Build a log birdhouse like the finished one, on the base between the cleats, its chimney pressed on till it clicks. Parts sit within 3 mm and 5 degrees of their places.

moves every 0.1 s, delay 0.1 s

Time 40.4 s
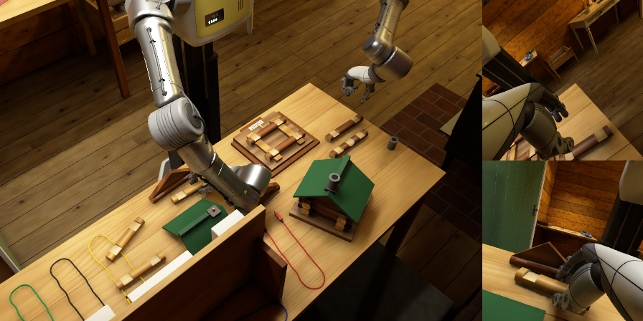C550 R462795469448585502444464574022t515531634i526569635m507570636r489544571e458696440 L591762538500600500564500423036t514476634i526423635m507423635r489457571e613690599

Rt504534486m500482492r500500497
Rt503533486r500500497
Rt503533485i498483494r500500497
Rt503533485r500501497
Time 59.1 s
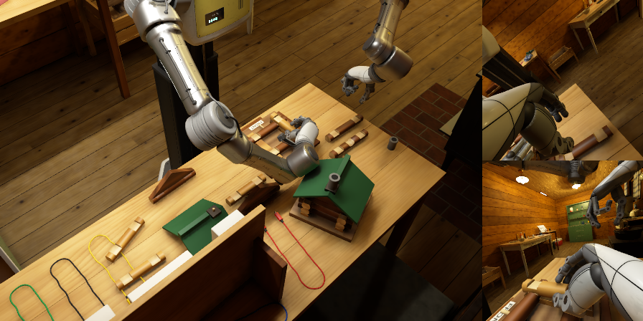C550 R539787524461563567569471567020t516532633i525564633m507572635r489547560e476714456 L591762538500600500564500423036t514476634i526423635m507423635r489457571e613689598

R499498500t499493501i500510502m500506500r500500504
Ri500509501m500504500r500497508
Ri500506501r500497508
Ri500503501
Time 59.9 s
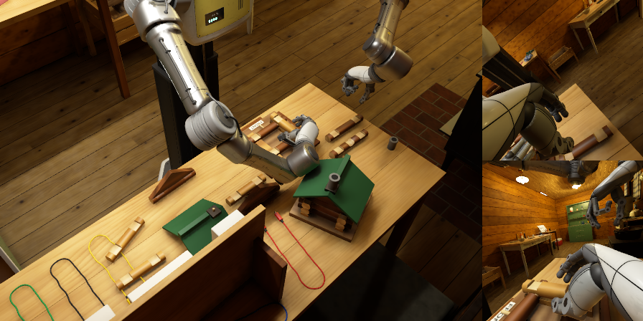C550 R539786524461563567569471567036t514524634i526576635m507577635r489543571e476713456 L591762538500600500564500423036t514476634i526423635m507423635r489457571e613689598

R496468497499497499500r500500501
R491459494497492498500i500501500m500501500r500500499
R482459487495489497500r500500499
R472464480494487496500t500499500i500502500
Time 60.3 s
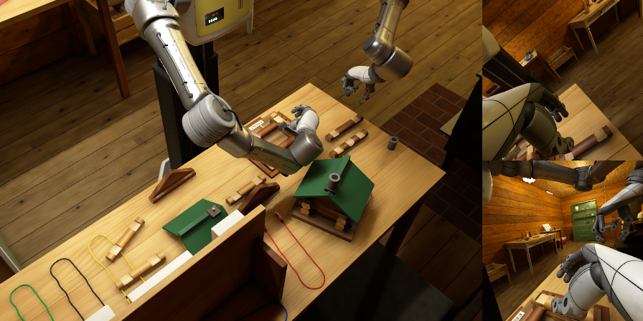C550 R536772522458567562562472573037t514524634i526577635m507577635r489543572e476703450 L591762538500600500564500423036t514476634i526423635m507423635r489457571e613689598

R465471475495486496500i500501500m500501500
R462477472495486496500t500498500i500501500m500501500
R460482470495486496500
R459485469495485496500i500501500m500501500e484470489
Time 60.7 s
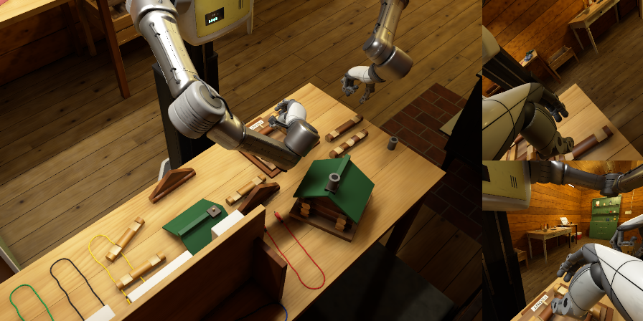C550 R522761510452575546545475586039t514523634i526578635m507578635r489543572e470686442 L591762538500600500564500423036t514476634i526423635m507423635r489457571e613689598

R458487469495485496500e485472491
R458489469496485495500t500499500i500501500m500502500
R458492469496485495500i500501500m500501500
R457494469496485495500t500498500i500501500m500501500
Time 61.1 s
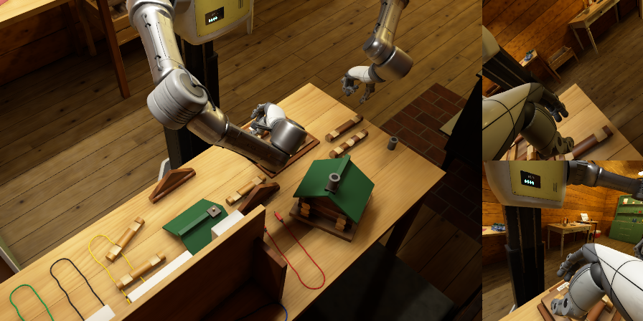C550 R504756496451582530524479595041t514522634i526579635m507580635r489543572e461674437 L591762538500600500564500423036t514476634i526423635m507423635r489457571e613689598

R457495468496485494500i500501500
R456496468497485494500i500501500m500501500
R456497468497484494500
R457498468498484494500t500499501i500502500m500502500
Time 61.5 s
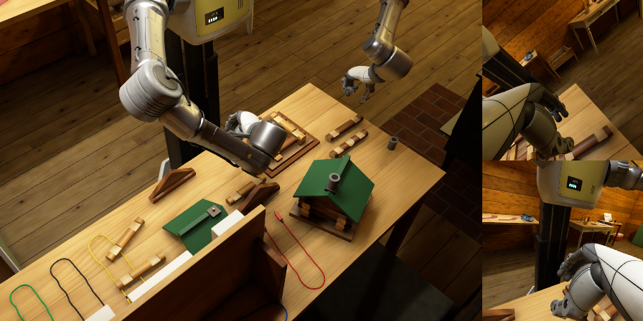C550 R486754481454588515500483599044t514521634i526581635m507581635r489543572e448665434 L591762538500600500564500423036t514476634i526423635m507423635r489457571e613689598

R457500469498485494500m500501500e475486499
R456501469498485494500t500499500m500501500
R456502468499485494500t500499500
R456503468499485494500
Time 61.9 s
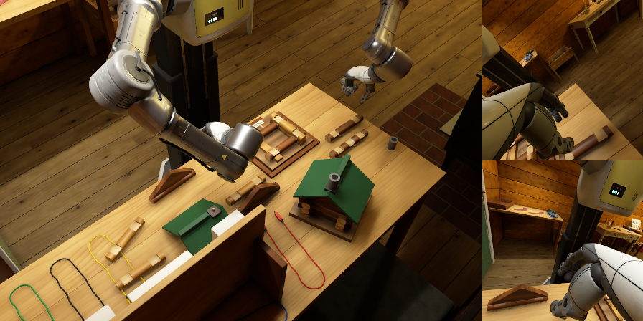C550 R470754468461592505479486597046t513520634i526582635m507582635r489543572e434658433 L591762538500600500564500423036t514476634i526423635m507423635r489457571e613689598

R456505468500484493500
R456506468500484493500
R456507468500485494500e473495505
R457508468501485494500e474494506
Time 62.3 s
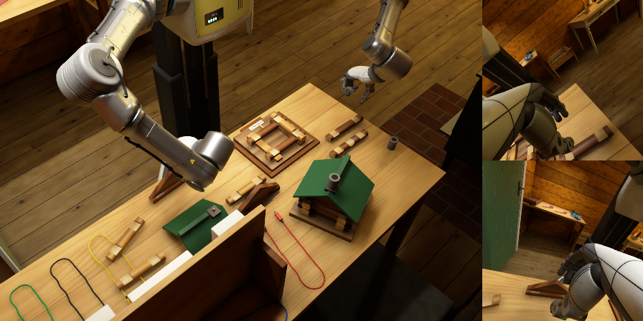C550 R449757452473596497454490588047t513519634i526582635m507582635r489543572e419655435 L591762538500600500564500423036t514476634i526423635m507423635r489457571e613689598

R458510469501484493500e473496507
R458513469501484493500
R458516469502484494500e474507507
R458518469503484494500e475510507
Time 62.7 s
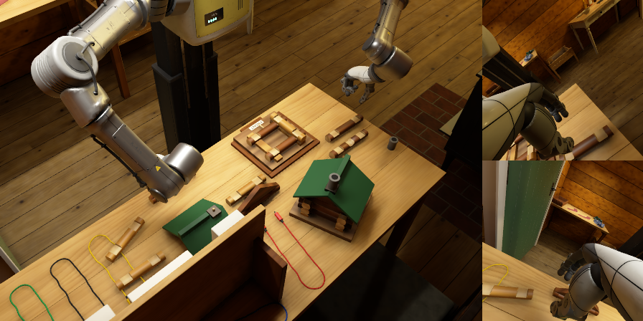C550 R434761439484599494437494577047t513519634i526582635m507582635r489543572e406653438 L591762538500600500564500423036t514476634i526423635m507423635r489457571e613689598

R460522471503485494500e482511505
R463527473503485495500e491511502
R470531479502485495500e499513499
R479531485502487496500e503517497
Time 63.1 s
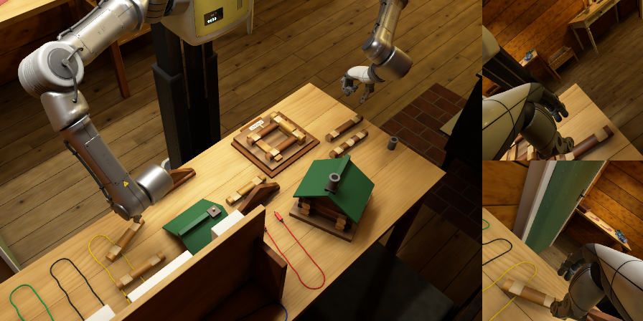C550 R416773425495600498419497558047t513519634i526582635m507582635r489543572e397658441 L591762538500600500564500423036t514476634i526423635m507423635r489457571e613689598

R488525492502491497500e506517496
R494517498501494498500
R498508501
hold
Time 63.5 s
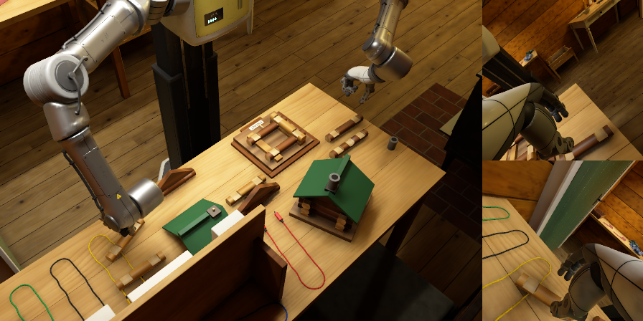C550 R412783422500600501412499548047t513519634i526582635m507582635r489543572e398663440 L591762538500600500564500423036t514476634i526423635m507423635r489457571e613689598

hold
hold
R500499501
R501499501
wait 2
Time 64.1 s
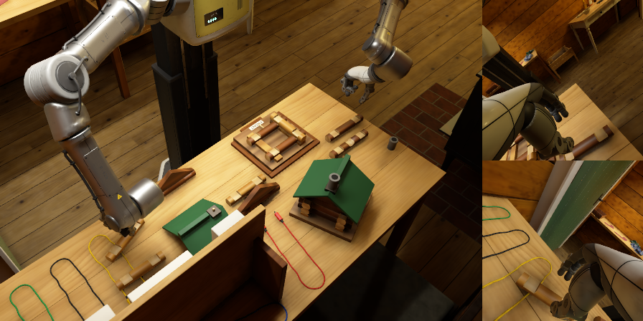C550 R412783422500600500412500548047t513519634i526582635m507582635r489543572e398664440 L591762538500600500564500423036t514476634i526423635m507423635r489457571e613689598

hold
R501508502500499500500
R502518501t500502500i500498500m500498500
R501522501t500504500
R501522501t501510499i499495500m500496499r500500498
